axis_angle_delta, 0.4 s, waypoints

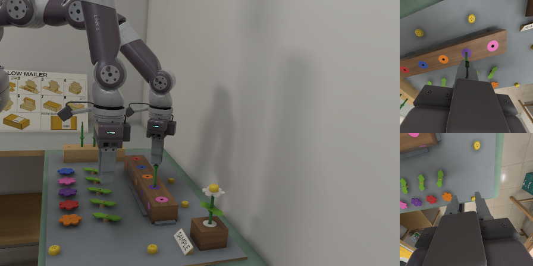R 372 -241 183, 0 0 -100, 0 -100 0, 40. L 537 -47 147, 0 0 -100, -44 -90 0, 7. Base. Camera 268 -1025 491, 36 90 -25, 93 -35 10

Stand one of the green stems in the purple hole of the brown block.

right position: 0.0 0.1 0.0; rotation: 0.22 -0.94 0.25 0.1
left position: 0.0 0.0 -1.0; rotation: 0.08 0.02 1.00 0.7; gripper: 0.0
base: -0.1 0.0 0.0
